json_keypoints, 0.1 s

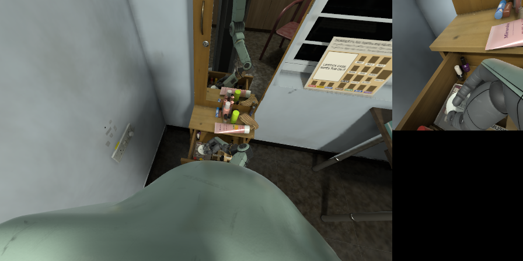R 502 58 87, -38 70 -61, 93 28 -25, 2, tips 20 40 147, 22 70 148, 8 52 87, -13 49 78. Base. Camera 96 16 1005, 50 13 -86, 25 -97 0
{"arm": {"points": [547.1, -26.6, 159.5, 491.8, 54.5, 89.6, 512.2, 60.7, 84.0], "thumb": [19.8, 40.1, 147.1], "index": [21.6, 70.2, 148.3], "middle": [8.2, 52.2, 87.0], "ring": [-13.2, 48.8, 77.7]}, "base": [0.0, 0.0, 0.000]}

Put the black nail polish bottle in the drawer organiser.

{"arm": {"points": [541.7, -32.5, 154.4, 499.6, 61.8, 91.5, 527.7, 63.8, 82.6], "thumb": [19.7, 36.0, 148.2], "index": [20.8, 77.0, 149.8], "middle": [8.2, 52.5, 89.9], "ring": [-13.0, 48.2, 80.3]}}
